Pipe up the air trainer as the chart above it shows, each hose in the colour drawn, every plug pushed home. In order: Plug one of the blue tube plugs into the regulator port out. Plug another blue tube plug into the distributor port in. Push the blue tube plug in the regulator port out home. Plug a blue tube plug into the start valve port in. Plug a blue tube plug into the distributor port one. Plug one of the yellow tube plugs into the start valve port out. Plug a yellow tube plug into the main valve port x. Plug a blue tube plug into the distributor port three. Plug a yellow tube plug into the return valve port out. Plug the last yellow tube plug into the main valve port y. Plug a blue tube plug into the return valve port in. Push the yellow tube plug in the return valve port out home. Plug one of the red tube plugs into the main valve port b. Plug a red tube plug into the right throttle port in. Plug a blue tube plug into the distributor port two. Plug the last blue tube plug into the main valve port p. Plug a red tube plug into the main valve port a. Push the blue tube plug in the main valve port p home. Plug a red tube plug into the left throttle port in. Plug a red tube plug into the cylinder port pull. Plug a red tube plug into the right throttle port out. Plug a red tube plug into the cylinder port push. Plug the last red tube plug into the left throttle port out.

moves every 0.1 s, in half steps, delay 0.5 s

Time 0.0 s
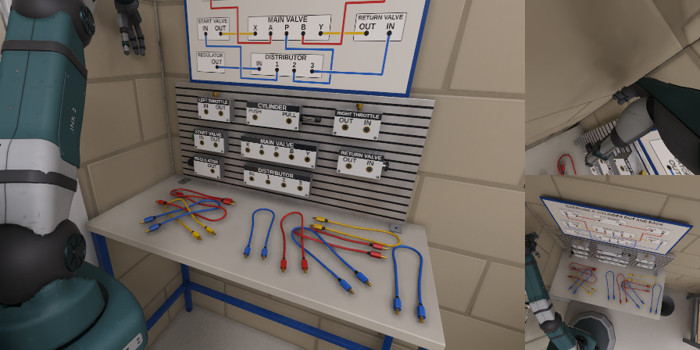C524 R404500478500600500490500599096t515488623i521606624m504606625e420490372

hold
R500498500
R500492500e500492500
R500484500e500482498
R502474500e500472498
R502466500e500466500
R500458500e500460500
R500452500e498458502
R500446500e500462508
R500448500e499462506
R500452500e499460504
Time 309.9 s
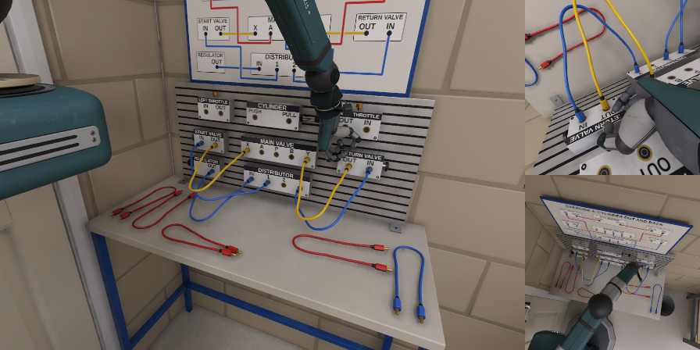C524 R561564434584551519446580527013t518527606i517567607m506543575e484453377

R498520500t500503499i501498499m500500499
R496538501t500501500i500500501
R500540502t500504499i500497499m500500499
R507530503t500507498i501493498m500500497
R511520502t500499500i500499500m500500501
R513512502500502500500t500498501
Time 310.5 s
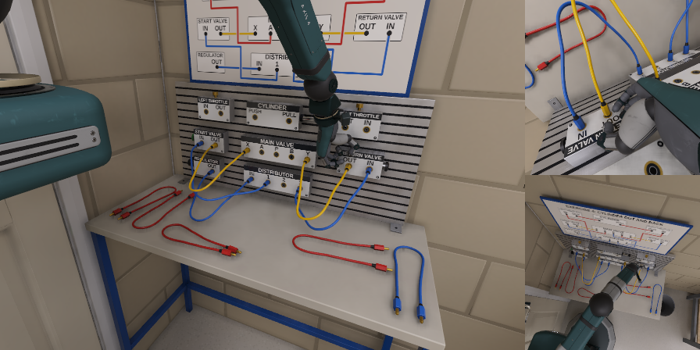C524 R560566434584551519446580527013t518527606i517567607m506543575e484454377

R509506502t500496502m500500502
Rt500498501
hold
Rt500505500i501495500
hold
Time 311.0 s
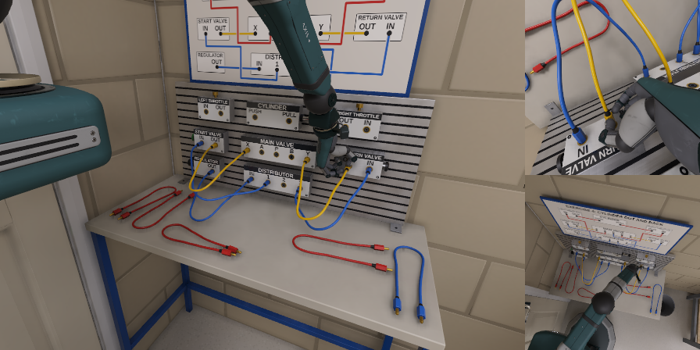C524 R562574435584551519446580527006t518531605i518563607m506543573e486462379

hold
Rt500499499i500495500
Rt500497499i500495500
R500502500i500495500
Rt501507497i501495497m500500499
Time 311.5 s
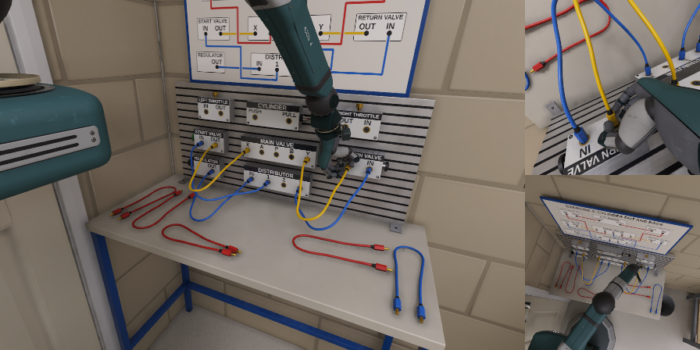C524 R563575435584551518446580527006t518532607i518561608m506543574e486463379

Rt502516493i503489492m500500497
Rt502521489i504484488
Rm500500497
Rt502520490i502482488m500500497
Rm500500497
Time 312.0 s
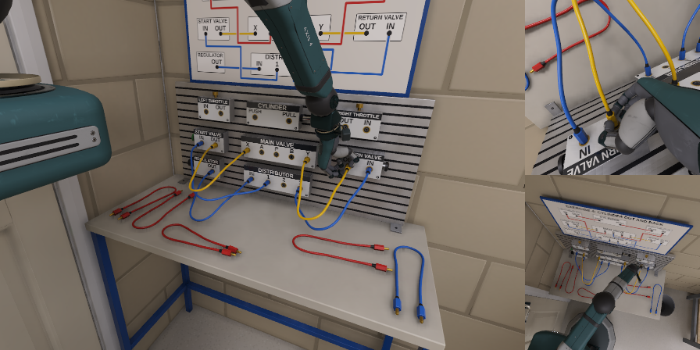C524 R562575435584551518446580527004t518530606i519556608m506543574e486463379

Rt503519489i504481487m500500497
Rm500500497
R501500504
R501500506m500500497
R504500509
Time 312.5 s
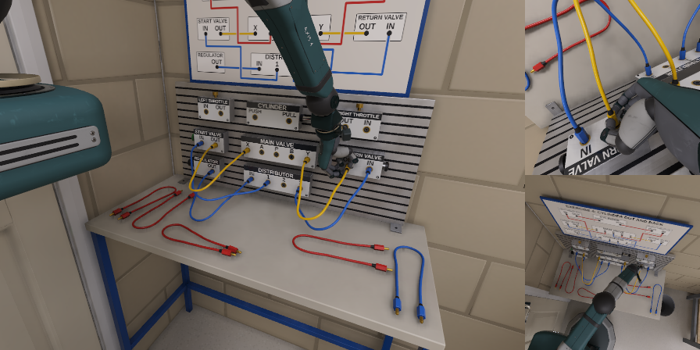C524 R563575435584551518446580527001t517534606i519557608m506543570e487463379

R504500511
R505500513500498498500m500501498
R507500517
R508500519
R508498521
